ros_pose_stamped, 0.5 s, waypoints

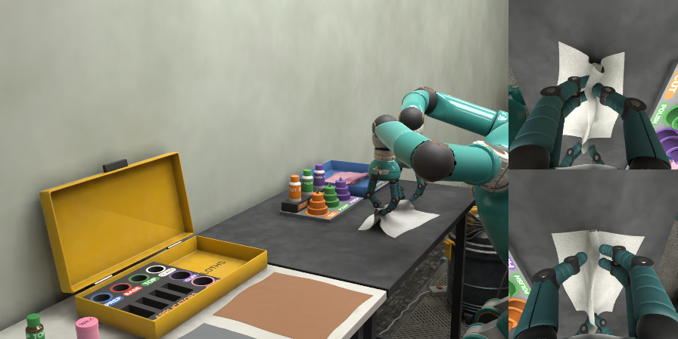R 333 153 55, 1 0 -100, -100 0 -1, 16, tips 0 -17 146, 12 17 147, -12 15 147. L 344 326 57, 1 1 -100, 100 0 1, 0, tips 0 6 144, 12 -7 146, -12 -7 145. Base. Camera -273 1893 597, 54 -81 -24, -83 -55 -3
right_pose: {position: {x: 0.3329, y: 0.1528, z: 0.0552}, orientation: {x: -0.707, y: 0.708, z: -0.001, w: 0.003}}
right_gripper: {position: 0.0161}
right_thumb: {thumb_x: 0.0000, thumb_y: -0.0175, thumb_z: 0.1459}
right_index: {index_x: 0.0115, index_y: 0.0165, index_z: 0.1470}
right_middle: {middle_x: -0.0115, middle_y: 0.0150, middle_z: 0.1473}
left_pose: {position: {x: 0.3444, y: 0.3258, z: 0.0568}, orientation: {x: 0.708, y: 0.706, z: 0.006, w: 0.002}}
left_gripper: {position: 0.0000}
left_thumb: {thumb_x: 0.0000, thumb_y: 0.0061, thumb_z: 0.1437}
left_index: {index_x: 0.0115, index_y: -0.0069, index_z: 0.1456}
left_middle: {middle_x: -0.0115, middle_y: -0.0071, middle_z: 0.1448}
base: {forward: 0.0000, left: 0.0000, turn_left: 0.000}

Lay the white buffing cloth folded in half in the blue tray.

right_pose: {position: {x: 0.3309, y: 0.1531, z: 0.0184}, orientation: {x: -0.707, y: 0.708, z: -0.001, w: 0.004}}
right_gripper: {position: 0.0526}
right_thumb: {thumb_x: 0.0000, thumb_y: -0.0357, thumb_z: 0.1453}
right_index: {index_x: 0.0115, index_y: 0.0338, index_z: 0.1467}
right_middle: {middle_x: -0.0115, middle_y: 0.0338, middle_z: 0.1466}
left_pose: {position: {x: 0.3444, y: 0.3260, z: 0.0566}, orientation: {x: 0.708, y: 0.706, z: 0.006, w: 0.002}}
left_thumb: {thumb_x: 0.0000, thumb_y: -0.0008, thumb_z: 0.1406}
left_index: {index_x: 0.0115, index_y: 0.0001, index_z: 0.1426}
left_middle: {middle_x: -0.0115, middle_y: -0.0037, middle_z: 0.1432}
base: {forward: -0.0001, left: -0.0001, turn_left: 0.000}
